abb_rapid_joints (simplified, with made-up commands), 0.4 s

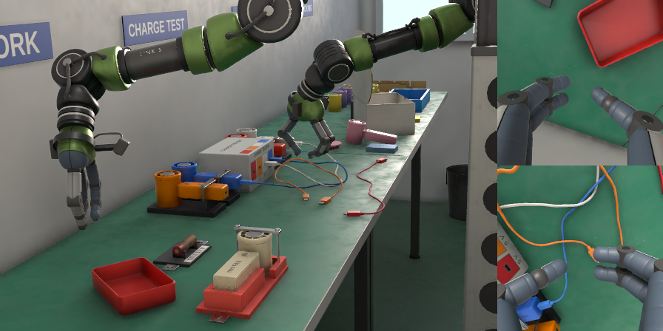R joints -26 -29 105 -36 -49 -122, 315 -166 891, 3 -1 -100, -96 26 -3, 27, tips 0 -23 130, 12 22 131, -12 22 131. L joints 14 20 60 -40 -86 -80, 536 409 917, -1 -1 -100, -34 94 0, 24, tips 0 21 146, 12 -20 146, -12 -21 147. Torso joints 835. Base. Camera -116 1325 1263, 35 -90 -24, -94 -35 -5
T_ROB_R: MoveAbsJ [-25.7,-28.7,105.1,-36.0,-48.5,-121.5], v10, fine, tool0;
T_ROB_R: g_MoveTo 27.0;
T_ROB_R: Set_thumb [0.0,-22.5,129.8];
T_ROB_R: Set_index [11.5,21.6,130.6];
T_ROB_R: Set_middle [-11.5,21.6,130.6];
T_ROB_L: MoveAbsJ [14.3,20.3,59.6,-39.7,-86.3,-79.5], v10, fine, tool0;
T_ROB_L: g_MoveTo 24.5;
T_ROB_L: Set_thumb [0.0,21.4,145.5];
T_ROB_L: Set_index [11.5,-19.8,146.4];
T_ROB_L: Set_middle [-11.5,-20.6,146.5];
Set_torso [834.8];
Set_base [0.0,0.0,0.0];

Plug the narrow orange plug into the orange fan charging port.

T_ROB_R: MoveAbsJ [-28.3,-28.8,101.2,-26.8,-35.5,-140.3], v100, fine, tool0;
T_ROB_R: g_MoveTo 27.2;
T_ROB_R: Set_thumb [0.0,-22.3,129.9];
T_ROB_R: Set_index [11.5,20.9,131.0];
T_ROB_R: Set_middle [-11.5,21.0,130.8];
T_ROB_L: Set_thumb [0.0,20.6,145.5];
T_ROB_L: Set_index [11.5,-19.3,147.1];
T_ROB_L: Set_middle [-11.5,-20.4,146.6];
Set_base [-0.1,0.0,0.0];
